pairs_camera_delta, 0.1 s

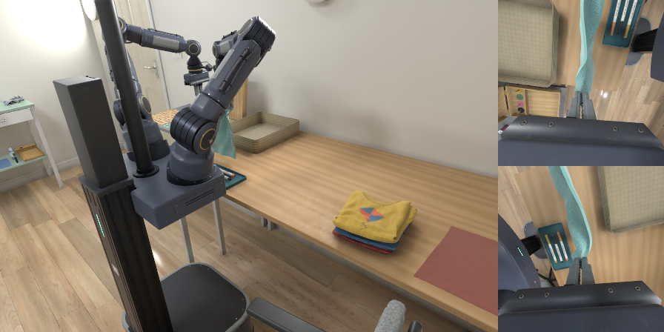R -81 -251 1372, 8 89 44, 81 -32 49, 4. L -227 -310 1520, 8 90 43, -67 37 -64, 3. Base. Camera 1423, -8 -89 -44

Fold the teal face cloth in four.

R: position x=+5 y=-33 z=-24 rotation rx=-0.8 ry=-3.0 rz=-1.7 grip=-4 | L: position x=+2 y=-34 z=-22 rotation rx=+0.1 ry=+1.3 rz=+0.7 grip=-3 | base forward=+0 left=+0 turn_left=+0.0
